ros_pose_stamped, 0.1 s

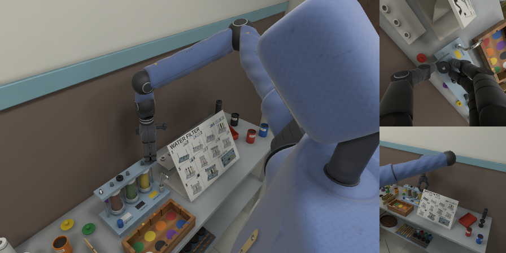R 650 -402 1064, 0 0 -100, -59 80 0, 29, tips 0 -26 177, 15 25 178, -15 25 178. Base. Camera 148 288 1822, 33 -74 -58, -91 -42 2
pose: {position: {x: 0.6503, y: -0.4024, z: 1.0645}, orientation: {x: -0.313, y: 0.950, z: 0.002, w: 0.002}}
gripper: {position: 0.0291}
thumb: {thumb_x: 0.0000, thumb_y: -0.0264, thumb_z: 0.1770}
index: {index_x: 0.0152, index_y: 0.0253, index_z: 0.1781}
middle: {middle_x: -0.0152, middle_y: 0.0251, middle_z: 0.1778}
base: {forward: 0.0000, left: 0.0000, turn_left: 0.000}

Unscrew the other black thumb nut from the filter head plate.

pose: {position: {x: 0.6498, y: -0.4022, z: 1.0648}, orientation: {x: -0.113, y: 0.994, z: 0.002, w: 0.001}}
gripper: {position: 0.0290}
thumb: {thumb_x: 0.0000, thumb_y: -0.0265, thumb_z: 0.1769}
index: {index_x: 0.0152, index_y: 0.0249, index_z: 0.1781}
middle: {middle_x: -0.0152, middle_y: 0.0252, middle_z: 0.1778}
base: {forward: 0.0001, left: -0.0001, turn_left: 0.000}
